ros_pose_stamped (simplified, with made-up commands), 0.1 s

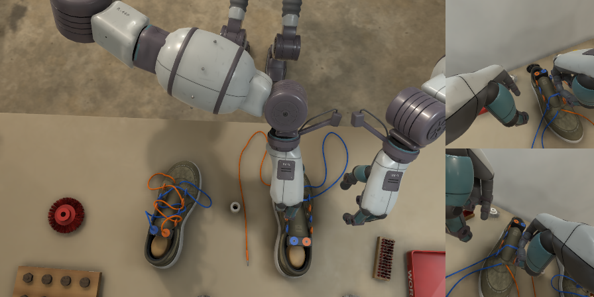R 825 119 108, 15 11 -98, 99 2 15, 0, tips 24 49 134, 28 66 136, 9 56 78. L 813 246 141, 6 -23 -97, -99 -14 -3, 31, tips 22 -23 154, 22 -94 155, 9 -54 93. Base. Camera 980 5 1023, -27 -6 -96, -16 99 -1
right_pose: {position: {x: 0.8252, y: 0.1195, z: 0.1081}, orientation: {x: 0.694, y: 0.714, z: 0.093, w: 0.013}}
right_gripper: {position: 0.0000}
right_thumb: {thumb_x: 0.0240, thumb_y: 0.0494, thumb_z: 0.1335}
right_index: {index_x: 0.0276, index_y: 0.0656, index_z: 0.1358}
right_middle: {middle_x: 0.0086, middle_y: 0.0555, middle_z: 0.0785}
left_pose: {position: {x: 0.8130, y: 0.2464, z: 0.1406}, orientation: {x: 0.748, y: -0.652, z: 0.100, w: 0.066}}
left_gripper: {position: 0.0307}
left_thumb: {thumb_x: 0.0216, thumb_y: -0.0230, thumb_z: 0.1536}
left_index: {index_x: 0.0217, index_y: -0.0937, index_z: 0.1550}
left_middle: {middle_x: 0.0087, middle_y: -0.0545, middle_z: 0.0927}
base: {forward: 0.0000, left: 0.0000, turn_left: 0.000}

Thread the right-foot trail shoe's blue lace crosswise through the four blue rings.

right_pose: {position: {x: 0.8314, y: 0.1215, z: 0.1133}, orientation: {x: 0.702, y: 0.702, z: 0.112, w: -0.042}}
right_thumb: {thumb_x: 0.0244, thumb_y: 0.0534, thumb_z: 0.1314}
right_index: {index_x: 0.0286, index_y: 0.0606, index_z: 0.1329}
right_middle: {middle_x: 0.0086, middle_y: 0.0556, middle_z: 0.0792}
left_pose: {position: {x: 0.8151, y: 0.2406, z: 0.1521}, orientation: {x: 0.739, y: -0.653, z: 0.162, w: 0.039}}
left_gripper: {position: 0.0181}
left_thumb: {thumb_x: 0.0216, thumb_y: -0.0320, thumb_z: 0.1536}
left_index: {index_x: 0.0227, index_y: -0.0827, index_z: 0.1549}
left_middle: {middle_x: 0.0087, middle_y: -0.0547, middle_z: 0.0922}
base: {forward: 0.0001, left: 0.0000, turn_left: 0.000}
